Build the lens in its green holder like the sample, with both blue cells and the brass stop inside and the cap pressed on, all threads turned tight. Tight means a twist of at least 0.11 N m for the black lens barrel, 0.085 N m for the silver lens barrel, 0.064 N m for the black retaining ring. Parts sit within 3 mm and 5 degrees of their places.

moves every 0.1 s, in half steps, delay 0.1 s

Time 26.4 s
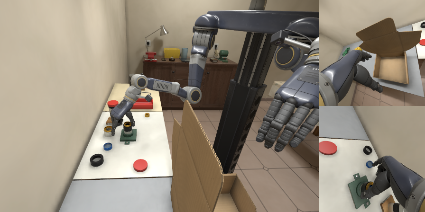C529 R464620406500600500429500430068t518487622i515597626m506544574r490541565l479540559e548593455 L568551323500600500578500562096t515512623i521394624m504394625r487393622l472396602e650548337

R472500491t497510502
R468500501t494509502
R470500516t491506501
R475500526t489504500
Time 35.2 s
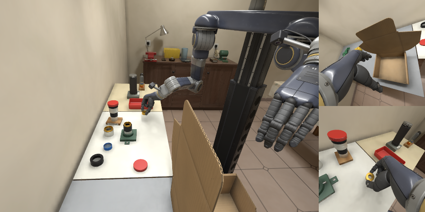C529 R484622455468591475440501580014t515524624i515563625m507543570r491540562l479540556e562597509 L568551323500600500578500562096t515512623i521394624m504394625r487393622l472396602e650548337

R469454409495492509500
R467458410494492507500m500500497r500500497l500500498
R467466416492494508500
R471474423492494508500m500500497r499501498l500501498e506486410
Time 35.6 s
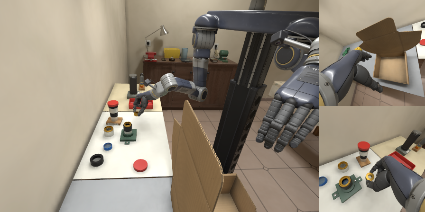C529 R476612434465589470436500576014t515524624i515564625m507543566r491540558l479541553e564601481 L568551323500600500578500562096t515512623i521394624m504394625r487393622l472396602e650548337

R474484431494494507500
R479492442495494504500
R484504459495496504500t501509499m500501499r500502499l500501499
R491516474495496504500
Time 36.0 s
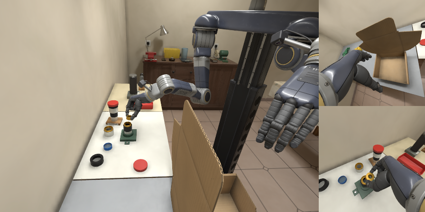C529 R470609419463586465432500574014t515524624i515564625m507543564r490541557l478542552e564597464 L568551323500600500578500562096t515512623i521394624m504394625r487393622l472396602e650548337

R497512488
hold
R501500502
hold
